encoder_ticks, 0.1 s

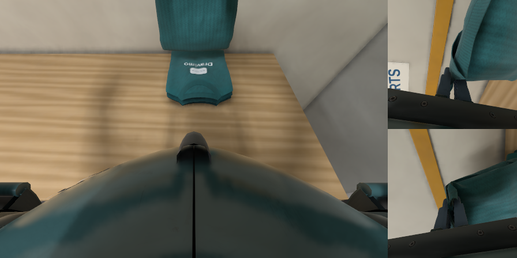R joints 107 28 -93 84 42 -62 -20, 695 -115 1192, 94 1 -34, -34 0 -94, 8. L joints 108 26 -91 82 42 -63 -21, 695 103 1205, 94 -1 -33, -33 0 -94, 8. Torso joints 362. Base. Head 0 57. Camera 99 0 1276, 54 0 -84, 0 -100 0
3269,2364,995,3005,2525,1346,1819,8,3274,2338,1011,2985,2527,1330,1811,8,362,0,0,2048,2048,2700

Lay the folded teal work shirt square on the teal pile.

3250,2353,991,2969,2481,1385,1829,5,3255,2318,1006,2943,2484,1366,1823,8,363,0,0,2048,2049,2699
